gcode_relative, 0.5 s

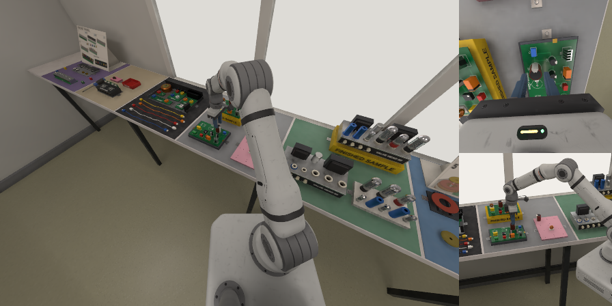R 658 217 87, 0 0 -100, -87 50 0, 34. Base. Head 0 53. Camera -2 150 682, 60 0 -80, 0 -100 0

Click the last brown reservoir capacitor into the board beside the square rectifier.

G91 G1 X-11.0 Y-105.6 Z22.8 A-0.2 B-0.2 C0.5 S38.9
